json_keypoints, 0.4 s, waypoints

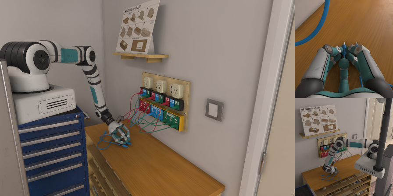R 575 -4 18, 7 -76 -65, -63 47 -61, 21, tips 0 -18 147, 17 -5 147, 9 13 146, 12 -17 93, -16 -5 146. Camera -250 -697 593, 81 53 -26, 55 -84 2
{"arm": {"points": [567.1, 86.7, 96.1, 587.7, -13.5, 30.2, 562.1, 5.7, 5.4], "thumb": [0.0, -17.9, 146.7], "index": [17.5, -5.4, 146.7], "middle": [9.0, 13.4, 146.4], "ring": [12.4, -16.7, 93.4], "little": [-15.8, -4.8, 146.2]}}

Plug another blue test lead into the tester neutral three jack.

{"arm": {"points": [566.7, 87.0, 90.5, 588.0, -13.5, 25.0, 561.5, 6.4, -0.7], "thumb": [0.0, -18.0, 146.7], "index": [17.4, -5.3, 146.7], "middle": [9.1, 16.0, 148.2], "ring": [12.5, -16.8, 93.4], "little": [-16.8, -3.0, 148.1]}}
